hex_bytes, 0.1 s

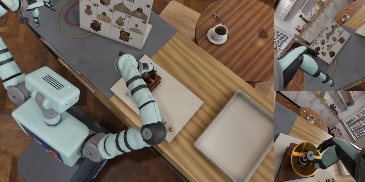R 46 896 379, 0 100 0, 96 0 27, 40, tips 13 13 104, 17 66 106, 3 66 105. L -386 701 554, 0 100 0, -56 0 -83, 81, tips 13 10 103, 18 -89 104, 3 -90 105. Base. Camera 1073, 0 95 30, 100 0 0

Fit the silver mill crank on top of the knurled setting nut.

7D97EA80480580699280F8008008008008008008008008007FA7F9804800800800000800800800800800800800800800800800800
